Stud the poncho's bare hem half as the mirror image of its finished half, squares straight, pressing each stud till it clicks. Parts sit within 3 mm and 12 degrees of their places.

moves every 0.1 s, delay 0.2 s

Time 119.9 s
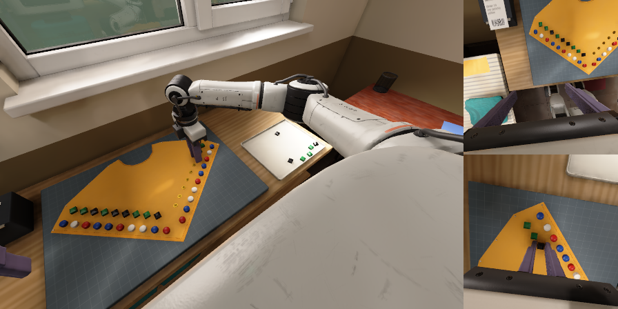C550 R470626353500600500560500420022e542556336 L414575249500600500580500560128e378525186

R508483501
R516486503
R530489505
R541491506
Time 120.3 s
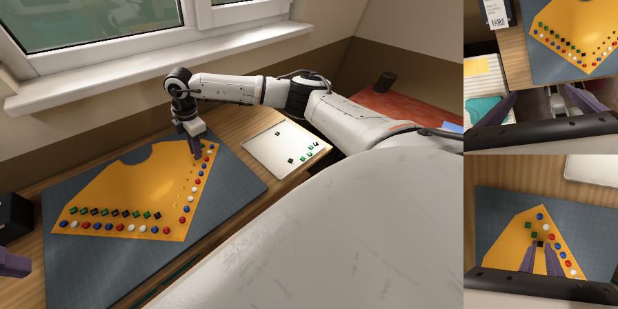C550 R471621353500600500560500420022e544554337 L414575249500600500580500560128e378525186

R549495507
R553498508
R555499508
R555500508
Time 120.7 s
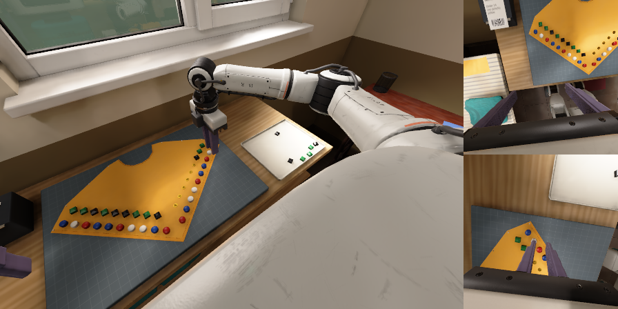C550 R488617355500600501560500420026e560552337 L414575249500600500580500560128e378525186

R556500508
R555500508500499500500
R555501508
R555500508
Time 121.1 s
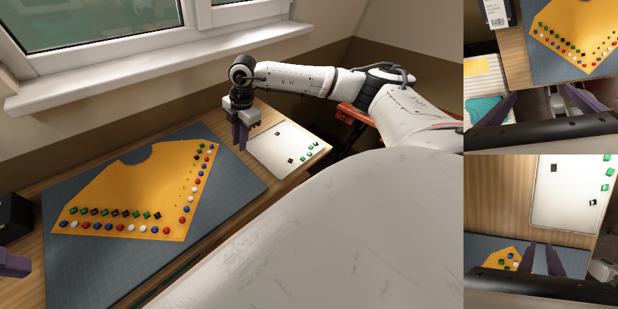C550 R512617359500600500560500420026e582549332 L414575249500600500580500560128e378525185

R555500508499500499500
R555500508
R556501509
R555501509500499500500
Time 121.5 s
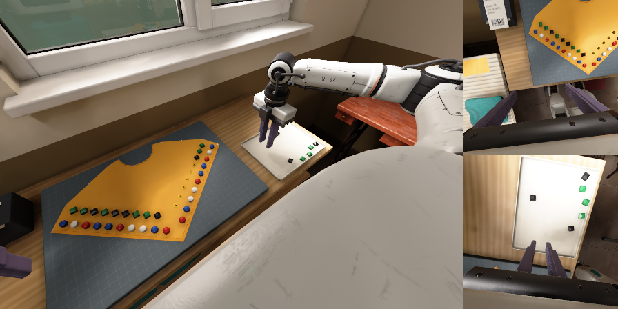C550 R536617362499600500561501421026e600544322 L414575249500600500580500560128e378525185

R555503508
R554505508
R549507507500500499500
R542509506
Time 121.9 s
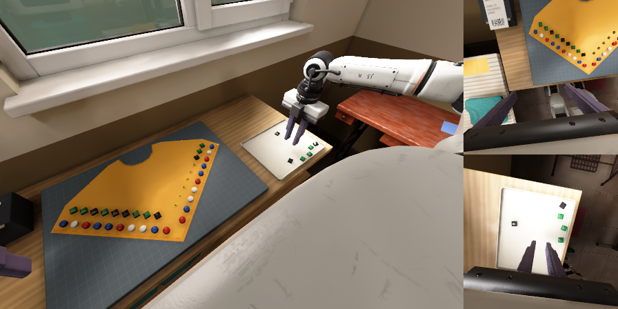C550 R561617365499600500561500421026e611537311 L414575249500600500580500560128e378525186

R531509505
R520508503
R510505501
hold
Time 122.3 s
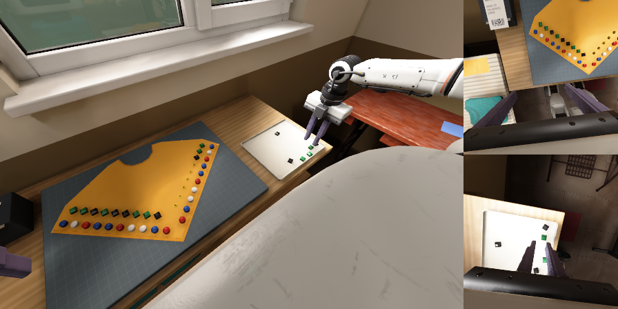C550 R579621368500600500562500421026e616533305 L414575249500600500580500560128e378525186

hold
hold
R500510500
R500519500
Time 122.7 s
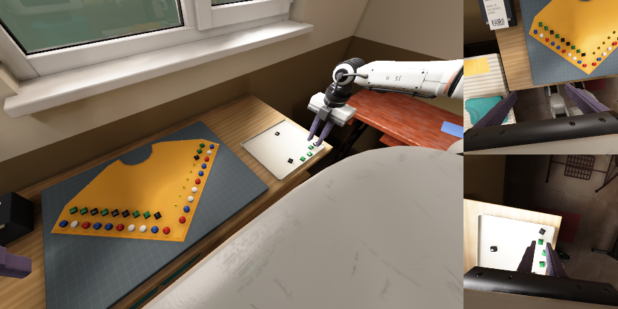C550 R582622368500600500561500421026e616533305 L414575249500600500580500560128e378525186

R500518500500499500500
R500512501
R500507500
R500504500
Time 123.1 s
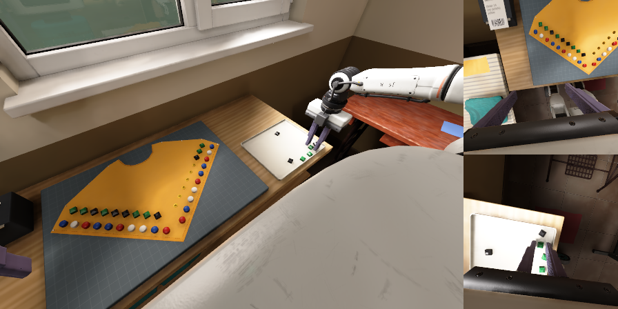C550 R582628368500600500562500422026e615534306 L414575249500600500580500560128e378525185

R500502500
hold
R500500500500500500474
hold
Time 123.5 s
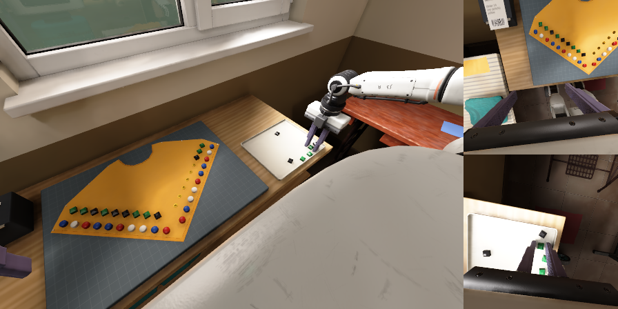C550 R582630368500600500562500422026e615535307 L414575249500600500580500560128e378525186

hold
hold
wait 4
R500492500
R499483499
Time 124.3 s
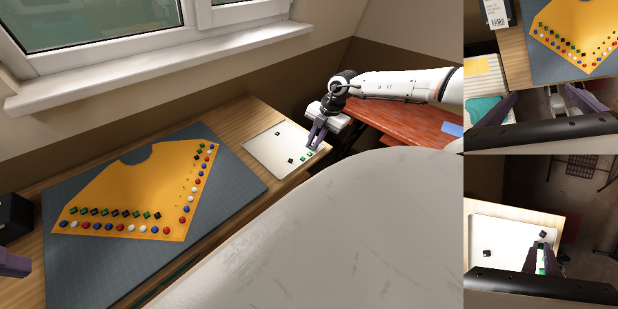C550 R582630368500600500562500422015e615535307 L414575249500600500580500560128e378525186

R493478498
R485477497
R473478495500501500500
R463481492
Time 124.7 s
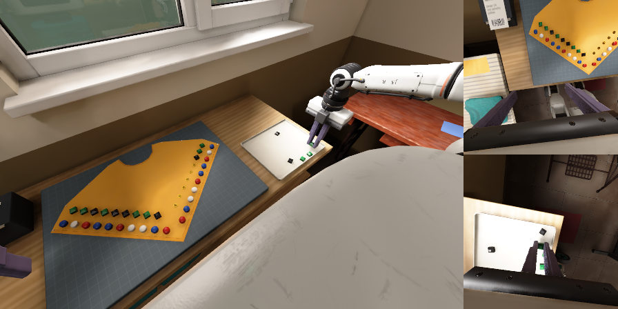C550 R580624368500600500562500422015e616533306 L414575249500600500580500560128e378525186

R455487491
R451493490
R450498490
R450499490
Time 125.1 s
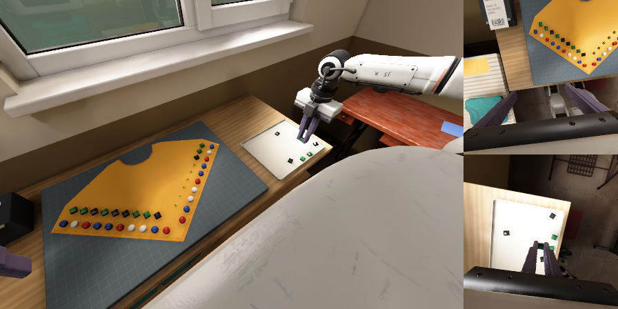C550 R565616365500600501561500421015e613535309 L414575249500600500580500560128e378525186

R450500490e477511523
R449500489
R449499490500501501500
R450501489
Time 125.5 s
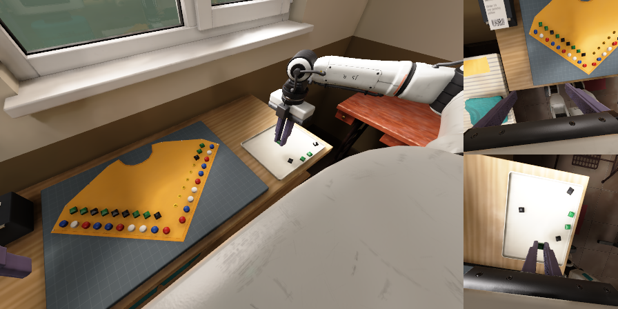C550 R540615360500600500561500421015e601543321 L414575249500600500580500560128e378525186

R451500490
R450500490
R450500490
R450500489
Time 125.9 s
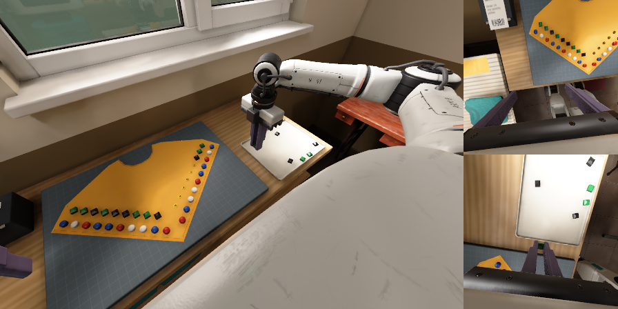C550 R521615356500600500561500421015e590547328 L414575249500600500580500560128e378525186

R450500489
R450500490500501500500
R450501490e453502508
R451501490
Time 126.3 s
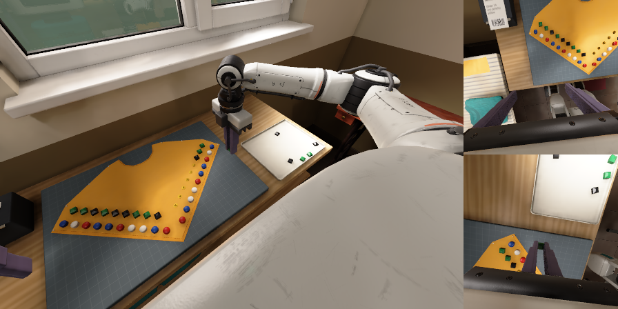C550 R499615352500600500561500421015e572552335 L414575249500600500580500560128e378525186

R456501491501500501500
R462502492
R472503494
R482503496
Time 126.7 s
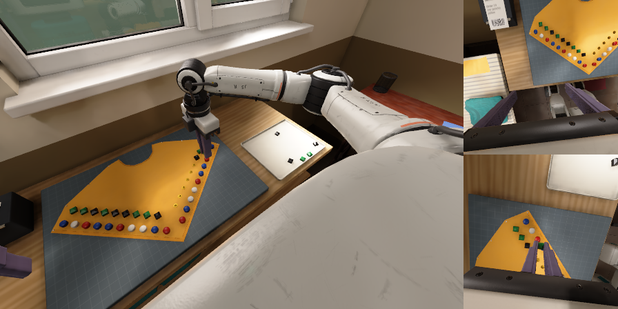C550 R476616348500600500560500420015e548553337 L414575249500600500580500560128e378525186

R491502498
R497501500500501500500
hold
hold
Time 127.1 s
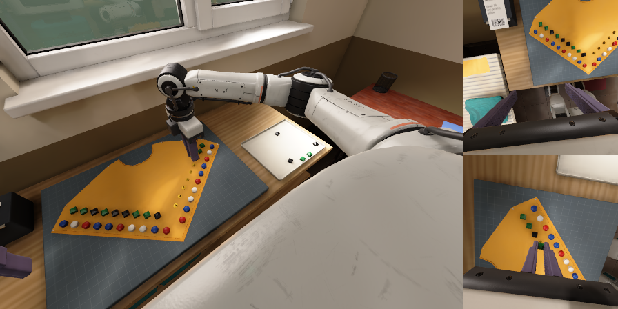C550 R469617346500600500560500420015e543553337 L414575249500600500580500560128e378525186

R498511498
R496522497500499500500
R497521497
R499514499
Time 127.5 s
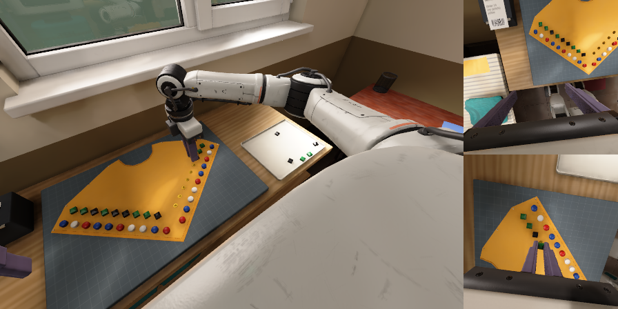C550 R468618346500600500559500419015e543554336 L414575249500600500580500560128e378525186

R501511500
R501511500
R500511500
R500515499
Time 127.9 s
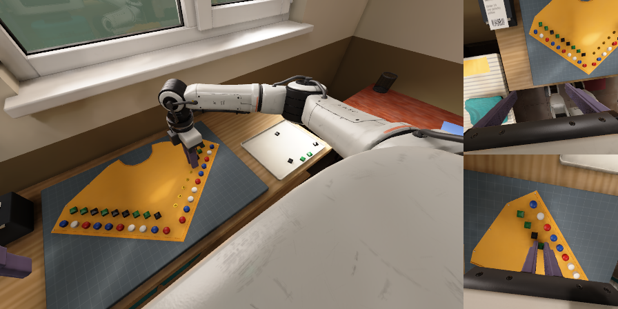C550 R468626345500600500560500420015e542557336 L414575249500600500580500560128e378525186

R500516499
hold
hold
R500511499
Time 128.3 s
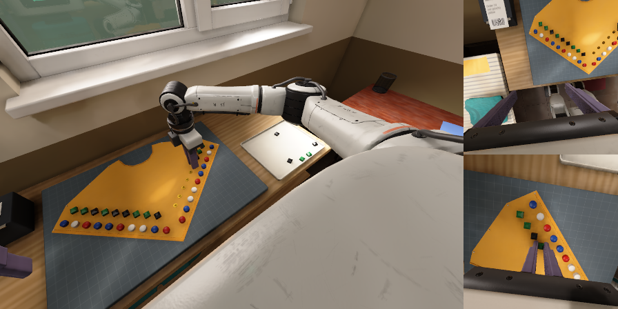C550 R467626346500600501560501420015e541558336 L414575250500600500580500560128e378525186

R500506499
R500503500
R499501500499500500510
R499500500500500500507
hold
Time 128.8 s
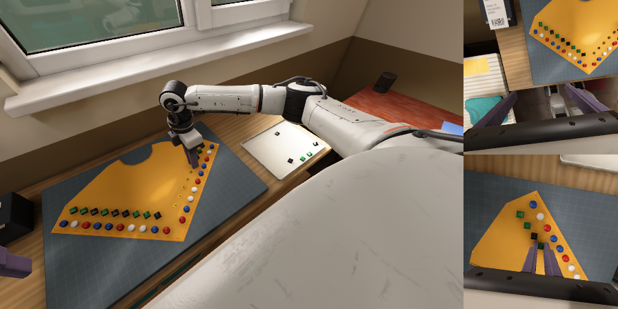C550 R468626345500600500560500420015e542557336 L414575249500600500580500560128e378525186

hold
R500499500
R500491500
R501484500500500500504
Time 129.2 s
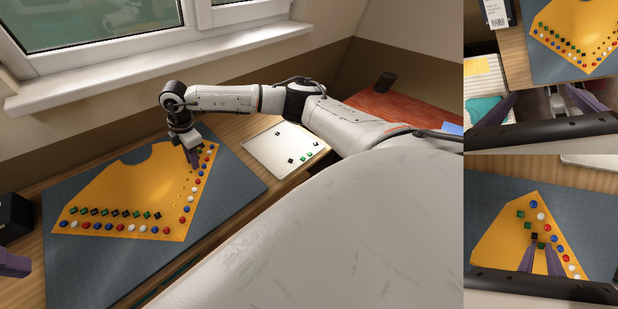C550 R468626345500600501560500420024e542557335 L414575249500600500580500560128e378525186

R507484500500499500500
R516488501500498500500
R527489502499496500500
R536491503499495500500
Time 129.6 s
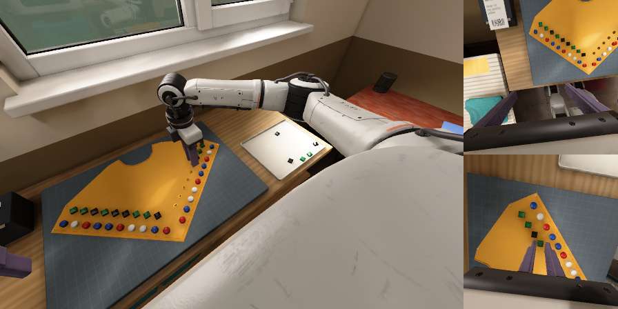C550 R469621345500600501560500420022e543555336 L414575249500600500580500560128e379525186

R544494504500495500500
R548497504500495500500
R549499504500495500500
R549500504499495499500
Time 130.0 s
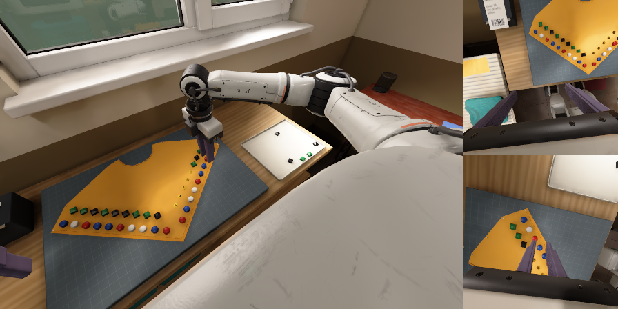C550 R484617346500600501566501425026e558553337 L414575249500600500580500560128e378525185

R549500504499495499500
R550501504500495499500
R550501504500495499500
R549500504499495500500
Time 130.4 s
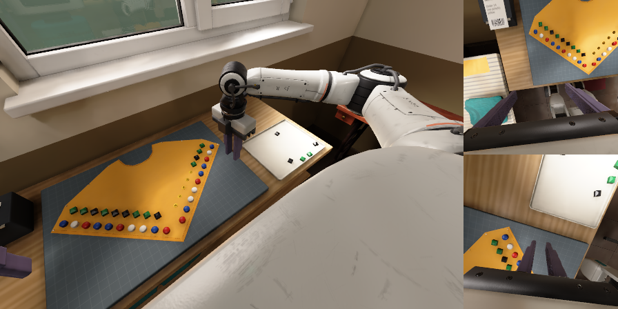C550 R506617348500600500571500430026e579550333 L414575249500600500580500560128e378525185

R549501504499495500500
R549502504500495499500
R549503504500495499500
R548504504500495500500
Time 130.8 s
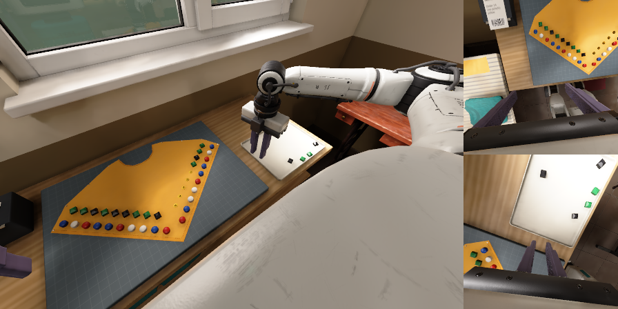C550 R530617350500600500577500436026e602543320 L414575249500600500580500560128e378525185

R544507504500495500500
R538509503500495500500
R528509502500496499500
R518508501500497499500
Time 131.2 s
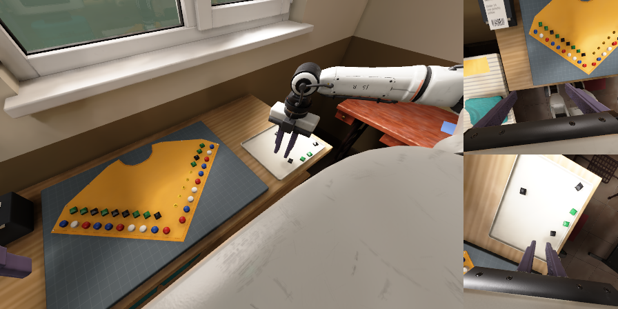C550 R548619351500600500581501442026e611538312 L414575249500600500580500560128e378525186

R508505501
hold
R501500500
hold
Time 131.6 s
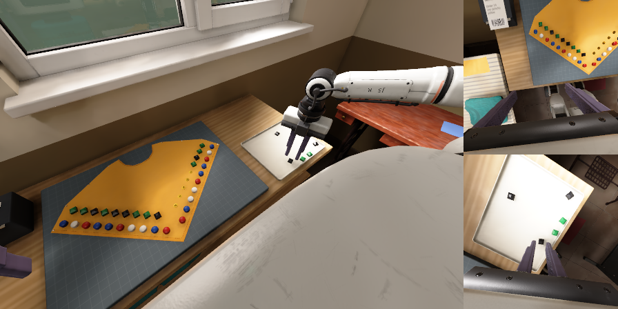C550 R557622351500600500584500446026e614535307 L414575249500600500580500560128e378525186

R500501500
R500510500
R500518500
R500517500
R499512500
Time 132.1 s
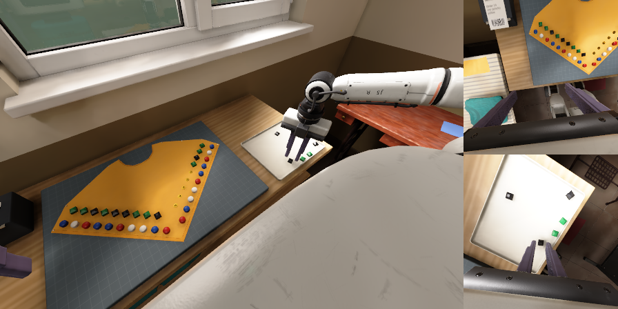C550 R557625351500600500584500446026e614535308 L414575249500600500580500560128e378525186

R500508500
R500504500
hold
hold
